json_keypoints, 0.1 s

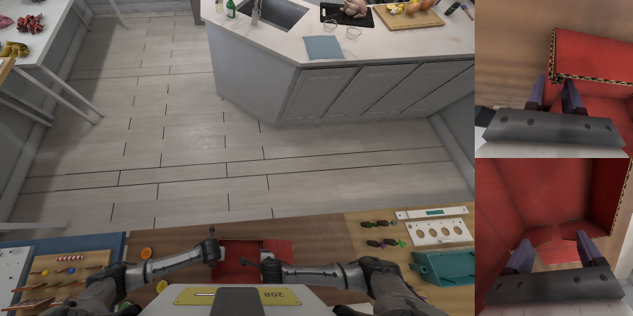R 39 -122 86, 0 1 -100, 100 -2 0, 73. L 54 101 46, -27 -2 -96, -1 -100 2, 31. Base. Head 0 69. Camera 216 0 924, 36 0 -93, 0 -100 0
{"right": {"points": [39.5, -122.8, 206.3, -7.1, -121.2, 86.3, 86.1, -123.2, 86.3]}, "left": {"points": [86.7, 103.3, 161.3, 53.5, 76.0, 46.4, 54.2, 126.6, 45.4]}, "base": [0.0, 0.0, 0.000], "head": [0.002, 1.199]}

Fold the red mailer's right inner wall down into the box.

{"right": {"points": [40.1, -123.0, 201.5, -7.0, -121.7, 81.5, 87.0, -123.8, 81.4]}, "left": {"points": [86.7, 106.8, 157.5, 53.7, 99.2, 41.9, 54.0, 119.2, 42.3]}, "base": [0.0, 0.2, 0.000]}
